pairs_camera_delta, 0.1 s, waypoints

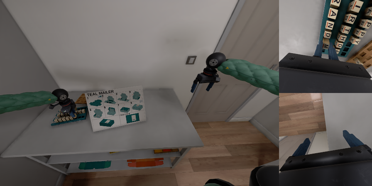R 430 -22 659, 0 78 63, -99 9 -12, 110. L -535 175 758, -1 78 63, -24 -61 75, 19. Base. Camera 1480, 0 -78 -63

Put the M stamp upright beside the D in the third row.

R: position x=+0 y=+0 z=+0 rotation rx=+0.1 ry=+0.0 rz=+0.0 | L: position x=+0 y=+3 z=+3 grip=-10 | base forward=+0 left=+0 turn_left=+0.0
